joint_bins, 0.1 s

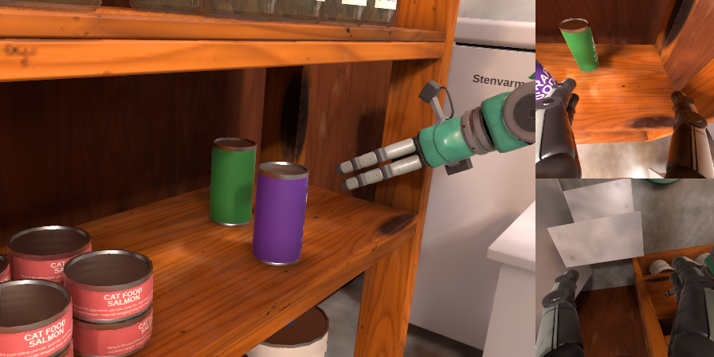R joints -6 14 3 22 -7 17 -97, 642 -184 809, 0 0 -100, -22 98 0, 126, tips 0 -75 146, 12 74 147, -12 74 147. L joints -17 25 -5 25 42 -18 89, 791 100 625, 84 22 -50, 25 -97 0, 126, tips 0 75 146, 12 -74 147, -12 -74 147. Camera 234 715 830, 77 -58 -28, -58 -81 7

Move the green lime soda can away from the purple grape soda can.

done
